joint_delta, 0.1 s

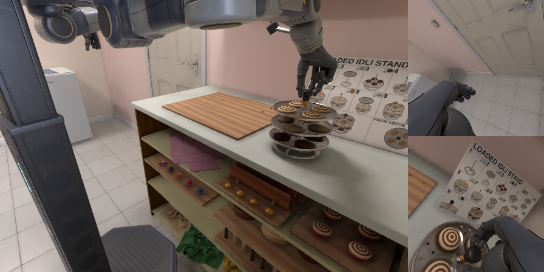R joints 98 96 -90 91 85 -55 19, 433 -543 1074, -1 0 -100, 93 -36 -1, 35, tips 15 22 124, 24 71 125, 6 71 125, -10 41 65, -21 39 59. L joints -1 103 70 111 -73 -93 -72, 335 504 1167, 0 0 -100, -79 -61 0, 96, tips 15 12 123, 21 -106 124, 4 -106 125, -13 -107 122, -28 -104 102. Torso joints 632. Base. Camera -237 -687 1230, 70 56 -44, 62 -78 -1

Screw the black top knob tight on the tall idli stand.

R494457545420646456172499t500500500i500500500m500501500r500500500l500500501 L500502497499498499501500 T498 B500500500
